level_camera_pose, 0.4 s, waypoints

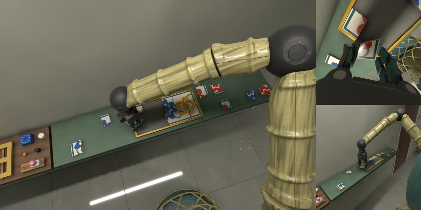R -143 794 281, 0 100 0, 63 0 -78, 53. Base. Camera 856, -3 91 41, 100 4 0
R464699320500600500563500422053 B500500500

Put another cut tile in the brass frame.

R470700316499600500525500403048
